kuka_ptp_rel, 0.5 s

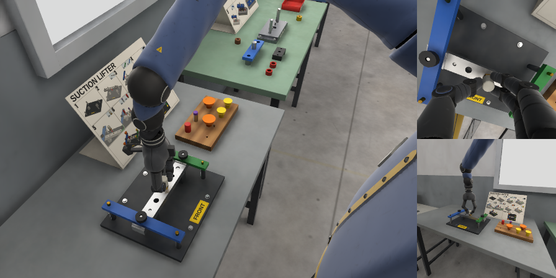R joints 115 3 -127 109 -52 14 -112, 638 92 108, 0 -5 -100, 56 -83 4, 12, tips 0 -18 176, 15 17 177, -15 17 178. Torso joints 755. Base. Camera 180 466 856, 43 -56 -71, -79 -61 0

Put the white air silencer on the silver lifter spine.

PTP_REL {A1 -5.43, A2 4.20, A3 6.32, A4 -1.93, A5 -6.73, A6 -0.53, A7 51.63}
GRIP(0.5)
